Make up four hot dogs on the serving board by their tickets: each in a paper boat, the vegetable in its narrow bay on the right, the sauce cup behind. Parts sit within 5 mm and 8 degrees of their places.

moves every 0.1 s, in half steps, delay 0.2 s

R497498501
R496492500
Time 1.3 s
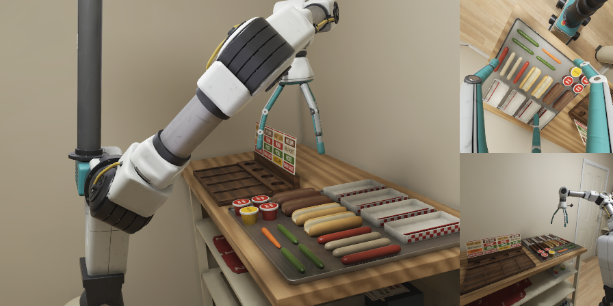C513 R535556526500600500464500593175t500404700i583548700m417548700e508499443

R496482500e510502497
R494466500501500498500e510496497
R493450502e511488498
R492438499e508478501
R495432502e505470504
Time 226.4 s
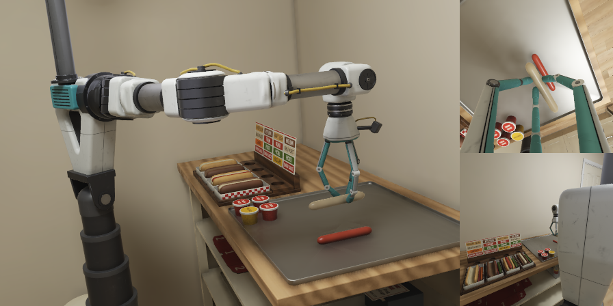C513 R558592533501600499430500429020t500484698i518510700m488506698e483516484

R432496633501500496500
R434494633501500496500t500504499i488494496m506498498
R435494631502500494500
R435494631
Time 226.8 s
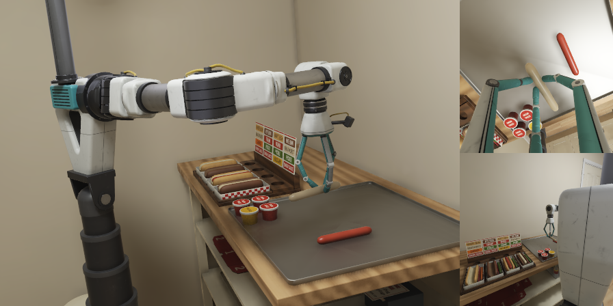C513 R548592555504600500430503429020t500485698i518510700m487506698e488518488

R433496631504500495500
R432494633i490492496m507499498
R434496633503500497500
R434494633501500496500
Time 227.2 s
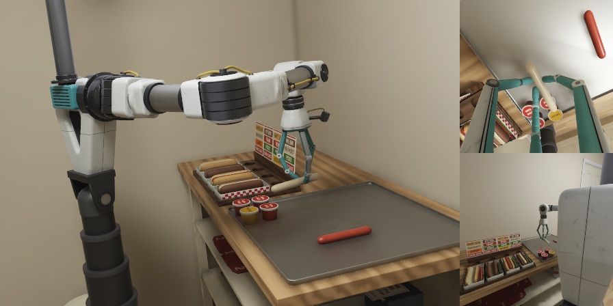C513 R538592576506600501430505429020t500485698i517511699m487505698e496520497

R435494631502500494500
R432494633502500494500e559516597
R433494631502500494500e556512605
R432494633502500494500e553512612
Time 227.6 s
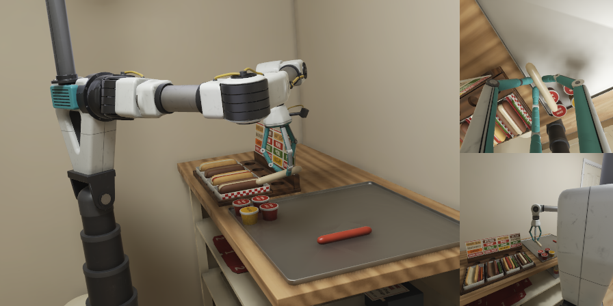C513 R528591598509600502430508429020t500485698i518510699m487505698e507523512

R435496631e549508619
R435494631502500494500m507500498e542510625
R435496631e535510633
R432494633502500494500e528508635
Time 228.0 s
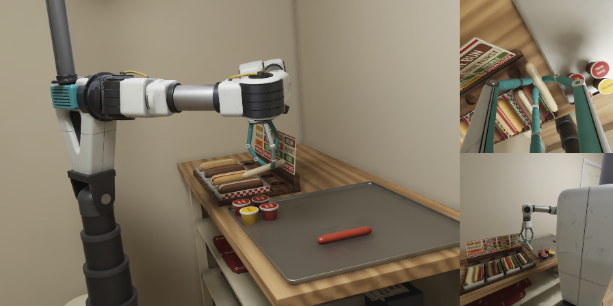C513 R519591620512599503430510429020t500485698i518510699m487505698e516525532

R432494633502500494500
R433494631502500494500
R435496631502500494500
R435496631504500495500
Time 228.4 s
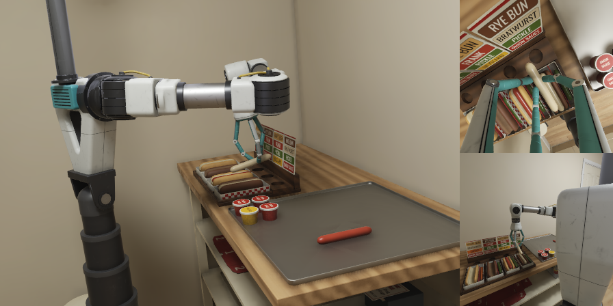C513 R509590641514599504431513429020t500485698i518510699m488505698e520526556

R435496631504500495500
R433494631504500495500
R433494631502500494500
R433496631502498494500
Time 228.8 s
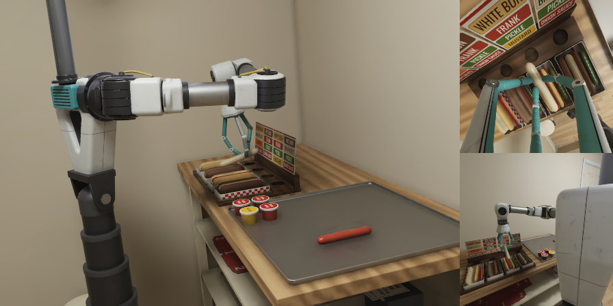C513 R499590663517598505431515429020t500485698i518510699m488505698e518527580

R433496631502498494500
R433498631i490492497m507501498
R436500628503500497500
R443512615503500497500
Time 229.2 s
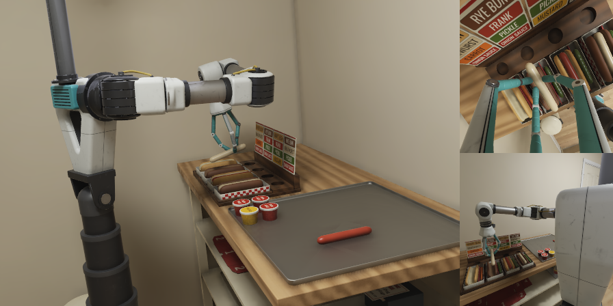C513 R489590684520598505432517429020t500485698i518510699m488505698e510526603

R452522597i488494496m505498498
R467532564
R480534535
R491528514
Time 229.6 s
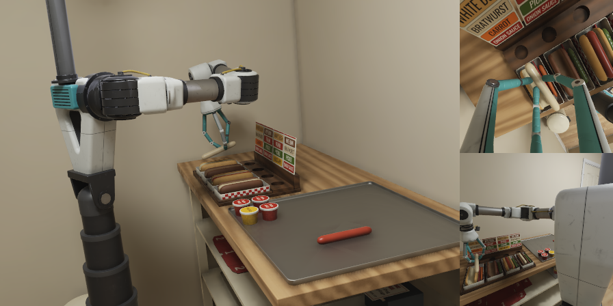C513 R480592703521598506432519429020t500485698i518510700m488506698e500527618

R496518505
hold
R496502500
R496500500
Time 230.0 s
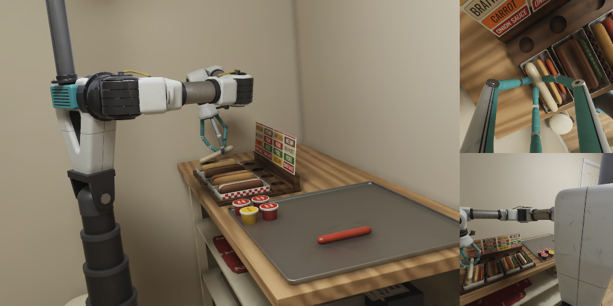C513 R479597706521598506432519429020t500485698i518510700m488505698e499529619

hold
R498498499498500499500
hold
hold
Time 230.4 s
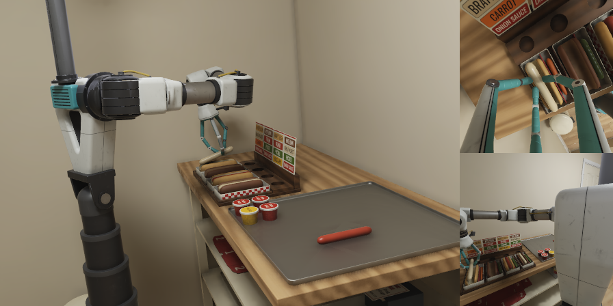C513 R479597706521598507432519429020t500485698i518510700m488505698e499529619

hold
R496498500i490492496m507500498
hold
hold
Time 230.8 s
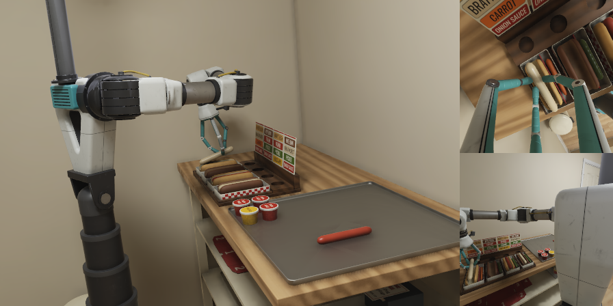C513 R479597706521598506432519429020t500485698i518510700m488505698e499529620

R496500500i488494496m506498498
hold
hold
R496498499
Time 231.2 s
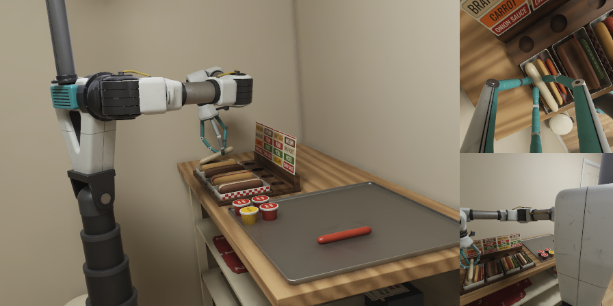C513 R479598706521598506432519429020t500485698i518510699m488505697e499529620

hold
Ri490492496m507500498
hold
R498508499499496502500
R499520497497492503500
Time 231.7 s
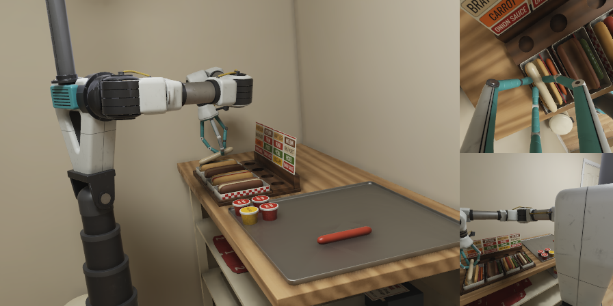C513 R479598706521598506432519429020t500485698i518510699m488505697e499529620

R499528497
R499526497
R496518499
hold
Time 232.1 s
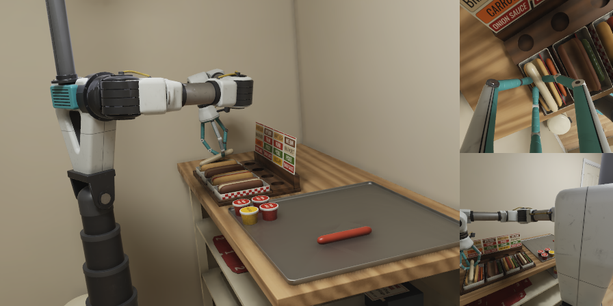C513 R479601705520598505434517427020t500485698i518510699m488505697e499531619

hold
hold
hold
hold
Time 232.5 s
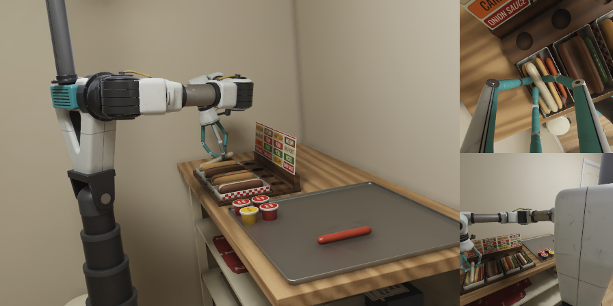C513 R479603705520598505434517426020t500485698i518510699m488505697e499532619

hold
R500496500
hold
Rm507501499
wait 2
Rt500502500i495496499m503500499
Rt500499500i499500500m500500499
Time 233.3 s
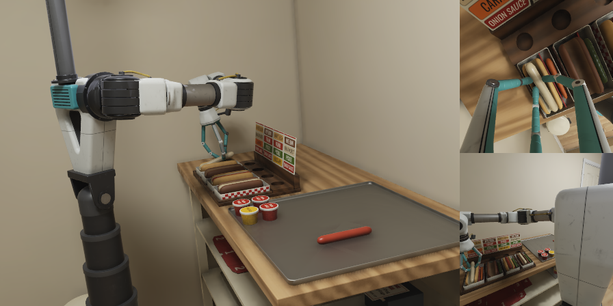C513 R479603705520598505434517426020t500485698i518510699m488505698e499532619

Ri501500500m499500500
Rt500498500i501500500m498501500
Rt500498500i501501499m498502500
Rt500497500i502501499m497502500
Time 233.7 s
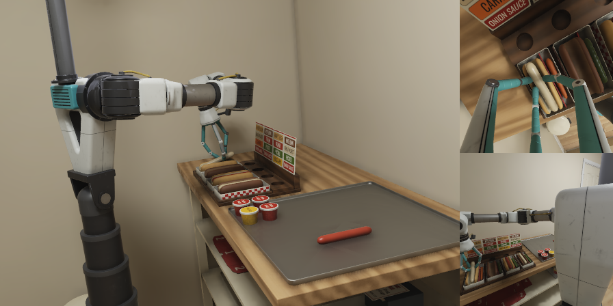C513 R479603705520598505434517427023t500484698i520511700m487505698e499532619

Rt500494501i504502500m494505501
Rt500494501i502501500m494505501
Rt500495501m495505501
Rm497503501
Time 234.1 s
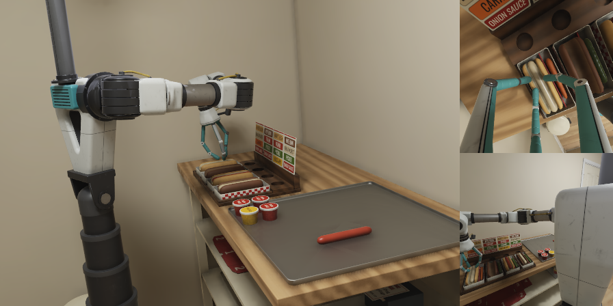C513 R479603705520598505434517427033t500478699i523513700m482509698e499532619

R496488499
R497470497t500499500
R505456481
R520452454
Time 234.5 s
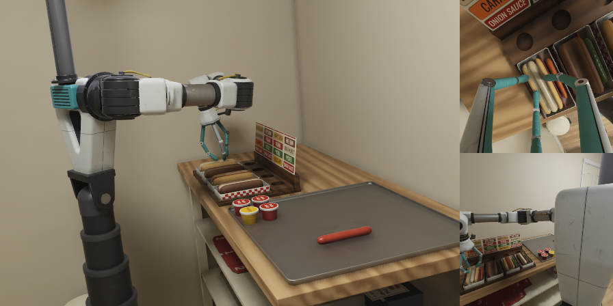C513 R479602705520598505434517426038t500475699i523513699m478512699e499531619

R534462421
R549474394
R556486376499500502500
R561494367499500504500
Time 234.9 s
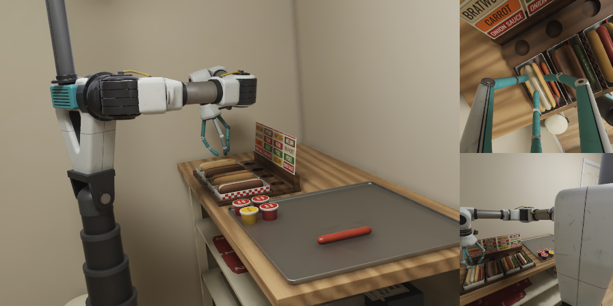C513 R483595698520598506434517426039t500474699i523513699m478512699e506528610

R560500365498500506500
R562502365
R559502366496502505500
R559502366496502505500
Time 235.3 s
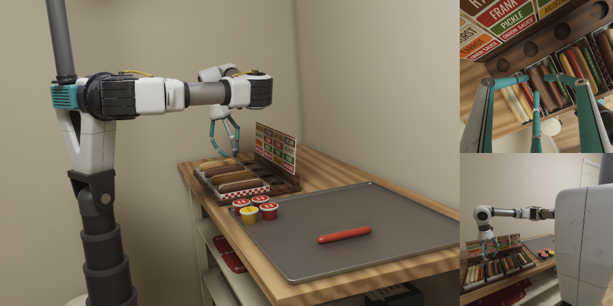C513 R493595676518598506434516426039t500474699i523513699m478512699e515529588

R559500366496502505500e521496350
R559500366498500506500e511492348
R561500367498500506500e502488349
R561502367
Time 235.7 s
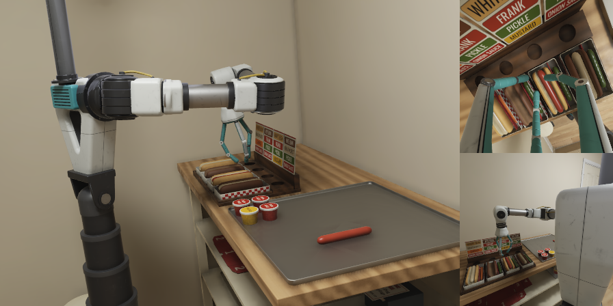C513 R503595655515599505433514427039t500474699i523513699m478512699e519529564

R561502367498502506500
R559500366
R560500365498502506500
R559500366
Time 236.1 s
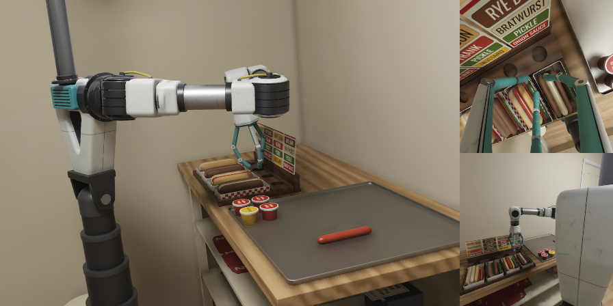C513 R513596633512599504433511427039t500474699i523513699m478512699e517527539

R562500365496500505500
R561500367496500505500
R561500367498502506500
R561502367498502506500
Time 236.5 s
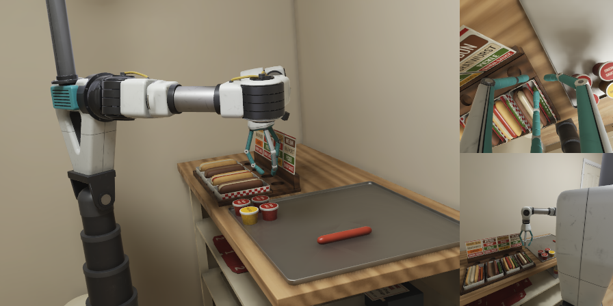C513 R523596611510599503432509427039t500474699i523513699m478512699e510525518

R562500365
R560502365499500504500
R562500365499502504500
R561500367499502504500
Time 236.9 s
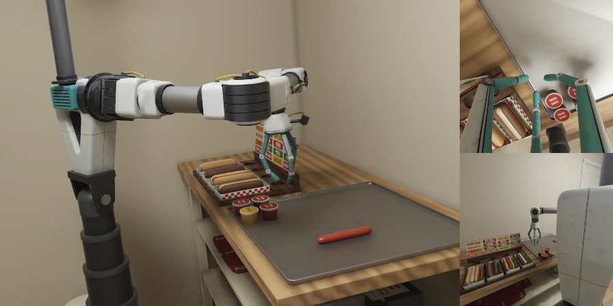C513 R533597589507600502431506428039t500474699i523513699m478512699e500522501

R561500367499502504500
R561500367497500503500
R562500365497500503500
R562500365499500504500e464494465
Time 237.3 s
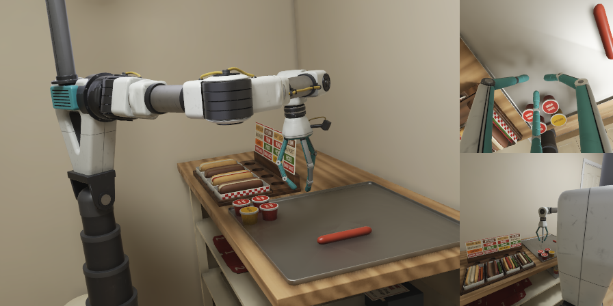C513 R544598567504600502431504428039t500474699i523513699m478512699e490519491

R559500366499502504500
R559502366499502504500
R554508375
R550514386
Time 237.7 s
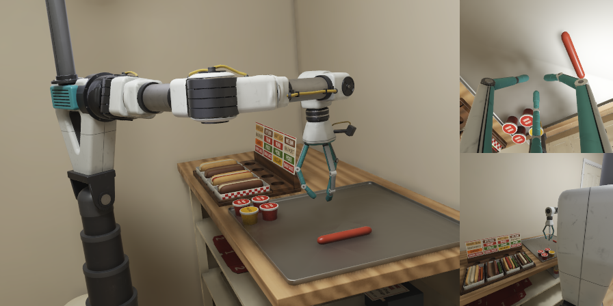C513 R554598545501600501430502428039t500474699i523513699m478512699e485518486

R538522412
R525526439498500499500
R513526466
R506518483
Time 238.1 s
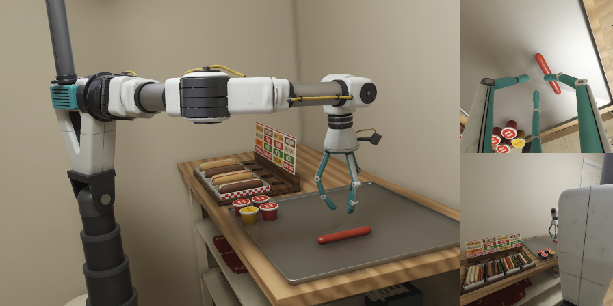C513 R562601528500600501430501429039t500474699i523513699m478512699e483517485

R503510493
R499504497
hold
hold
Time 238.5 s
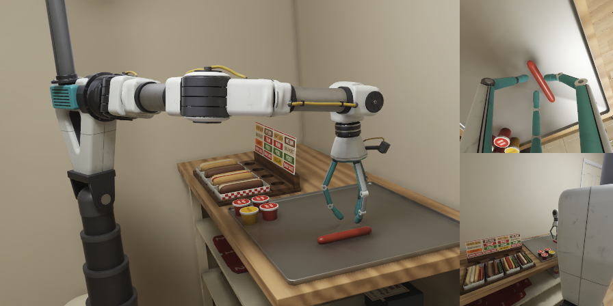C513 R564604524500600500430500429039t500474699i523513699m478512699e484517485

hold
hold
R496512499
R496526500
R497538501
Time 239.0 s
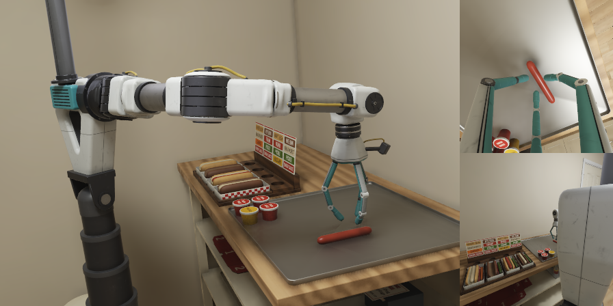C513 R564605524500600500430500429039t500474699i523513699m478512699e484517485

R497540501
R497536501
R496530500
R497518501
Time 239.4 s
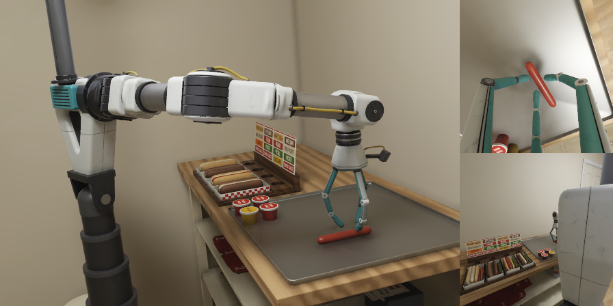C513 R564611524500600500430500429039t500474699i523513699m478512699e485518486

hold
hold
R496498500
hold
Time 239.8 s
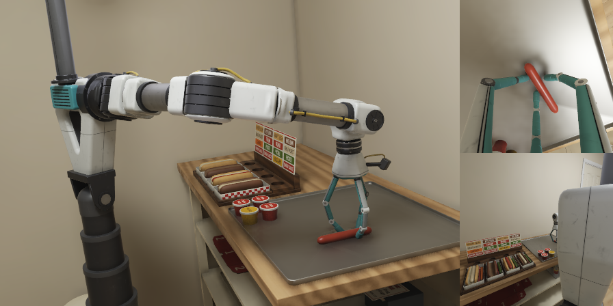C513 R564615524500600500430500429039t500474699i523513699m478512699e485518486

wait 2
Rt500502500i498499500m502499500
Rt500508500i493496500m504498500
Rt500510500i491495500m504498500
Rt500504500i496498500m504498500
Rt500498500i501500500m504498500
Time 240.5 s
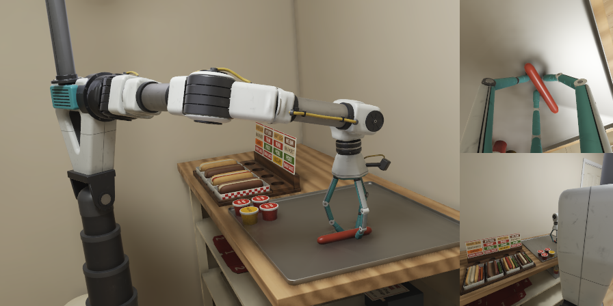C513 R564615524500600500430500429030t500479699i519510699m481511699e485518486

Rm504498500
Rt500504499i495497498m503499499
Rt500509498i489494497m507496497
Rt500510497i487493496m510495496
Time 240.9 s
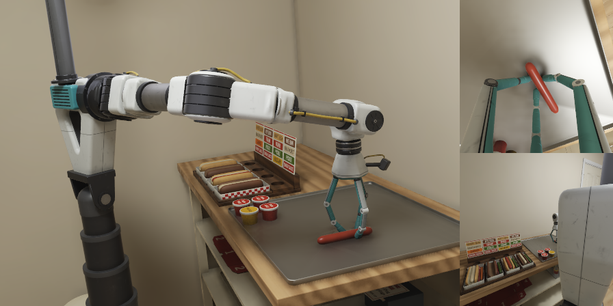C513 R564615524500600500430500429028t500480699i519510700m484509700e485518486

hold
R497494501i488491495m507499498
R497482501t500505499i488491496m506500499
R497466501i489491496m506501499
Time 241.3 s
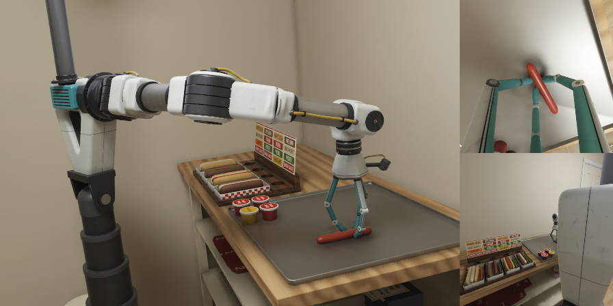C513 R564615524500600500430500429021t500485698i517511699m487506698e485518486

R496446500m507501499
R496430500
R496422500
R497424501e497504497
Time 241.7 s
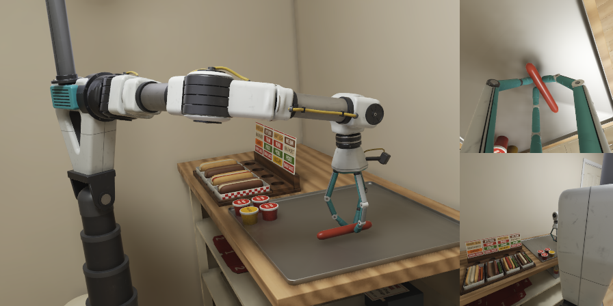C513 R564608524500600500430500429020t500486698i518510699m487506698e484517485

R496444500m506503499
hold
R496486500
hold
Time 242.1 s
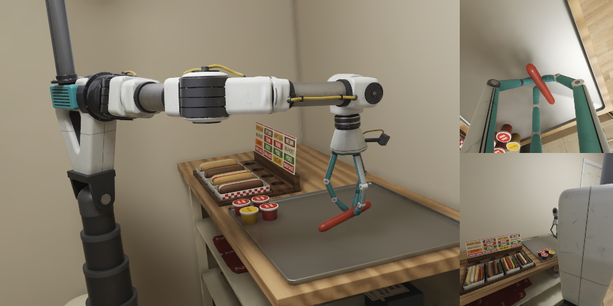C513 R564599524501600500430500429019t500486698i518509700m489506698e483517484

hold
hold
R497512501
R497530501t500502500i486493496m505504499
R498550499
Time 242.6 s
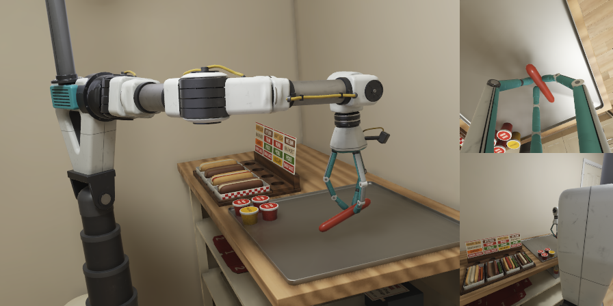C513 R564599524500600500430500429019t500486698i518509700m489506698e483517484

R496558499
R496554499
R496542500
R497526501
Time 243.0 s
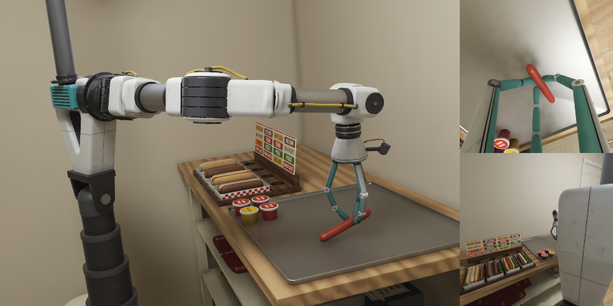C513 R564607524500600500430500429019t500486698i518510700m489507698e484518485

Rt501502499i486492495m504503499
hold
hold
hold
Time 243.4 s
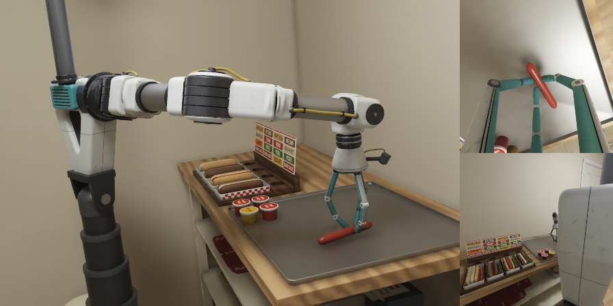C513 R564611524500600500430500429020t500485699i518509700m489507697e485518486

Rt500502499i493496498m502501500
Rt500501500i500500501m500500501
Rt500499500i501501500m499501500
Rt500498500i501501499m498501500
Rt500497500i501500499m497502500
Rt500494500i503502500m496503500
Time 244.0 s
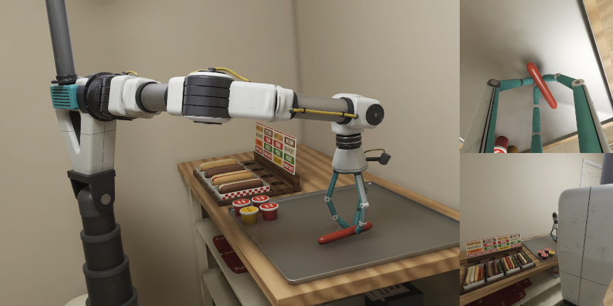C513 R564611524500600500430500429022t500485699i520511700m488507698e485518486

Rt500492501i504503500m493504501
Rt500493501i501502500m493504501
hold
Rm497501501
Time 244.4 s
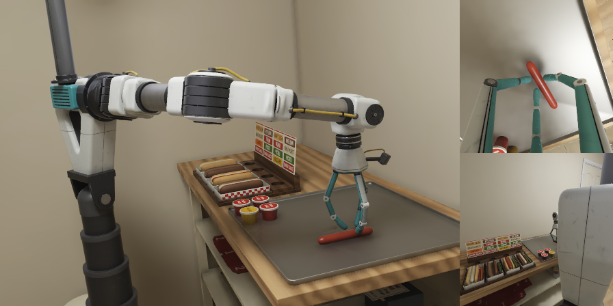C513 R564611524500600500430500429034t500477699i523513700m482511698e484518486

Rm498501501
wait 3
R496504499500502500500
R499512497
R499516497
R499516497
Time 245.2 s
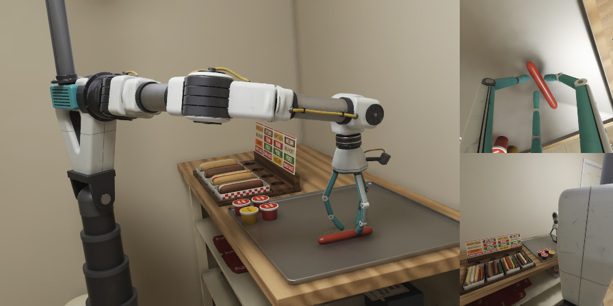C513 R564612524500600500430500429039t500475700i523513700m478513700e485518486

R496510499
hold
hold
hold
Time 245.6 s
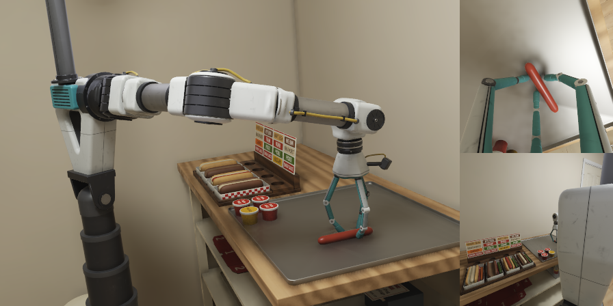C513 R564614524500600500429500429039t500475700i523513700m478513700e485518486

Rt500503500i497499500m503499500
Rt500505500i492496500m507496500
Rt500505500i496497500m504497500
Rt500505500i496497500m505497500
Rt500502499i497498499m503499499
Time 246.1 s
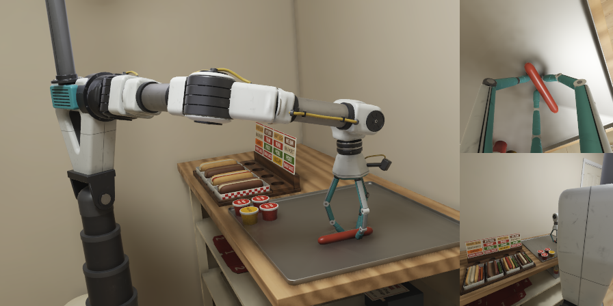C513 R564615524500600500429500429030t500478700i518511700m481511700e485518486

Rt500505498i491495497m508496497
R497494501t500507497i487493495m511495496
R497482501
R497466501i487492496m508499499
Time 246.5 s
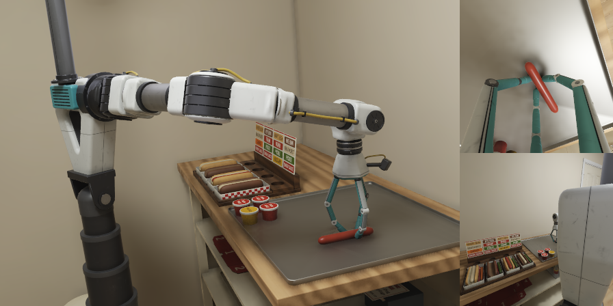C513 R564615524500600500429500429025t500481699i517510700m484508699e485518486

R496446500t500505499i489493496m508500498
R496430500m508501498
R497422501
R497424501
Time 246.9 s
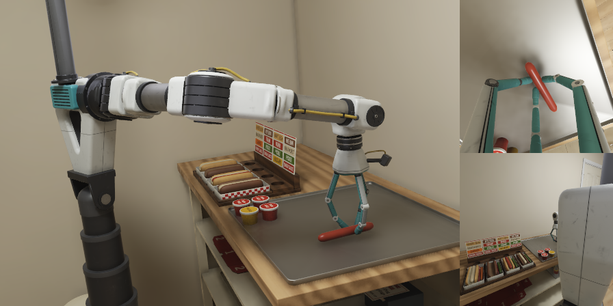C513 R564609524500600500429500429022t500483698i517510699m486507699e484517485

R496444500
hold
hold
hold
